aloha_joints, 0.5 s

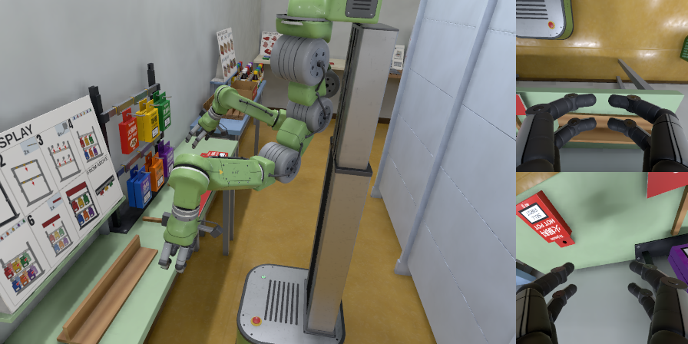R joints -8 -35 46 101 14 -97 -38, 479 -209 145, 54 -20 -82, 30 95 -4, 79, tips 19 -48 147, 18 48 146, -18 48 147, -18 -48 147. L joints 55 -27 60 77 56 -130 -96, 322 482 112, 17 0 -99, 0 100 0, 15, tips 18 15 130, 18 -15 131, -18 -15 131, -18 16 131. Torso joints 738. Base. Camera 75 1075 698, 9 -88 -47, -99 -14 6
[0.962, -0.464, 1.038, 1.337, 0.971, -2.277, -1.668, 0.12, 0.018, 0.015, 0.130, 0.018, -0.015, 0.131, -0.018, -0.015, 0.131, -0.018, 0.016, 0.131, -0.140, -0.619, 0.811, 1.768, 0.239, -1.697, -0.658, 0.63, 0.019, -0.048, 0.147, 0.018, 0.048, 0.146, -0.018, 0.048, 0.147, -0.018, -0.048, 0.147, 0.738, 0.000, 0.000, 0.000]

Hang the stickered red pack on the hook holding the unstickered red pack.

[0.962, -0.464, 1.039, 1.337, 0.971, -2.277, -1.667, 0.11, 0.018, 0.015, 0.130, 0.018, -0.015, 0.131, -0.018, -0.015, 0.131, -0.018, 0.016, 0.131, 0.145, -0.489, 0.945, 1.506, 0.688, -2.104, -0.894, 0.62, 0.019, -0.048, 0.147, 0.018, 0.047, 0.146, -0.018, 0.048, 0.147, -0.018, -0.048, 0.147, 0.738, 0.000, 0.000, 0.000]
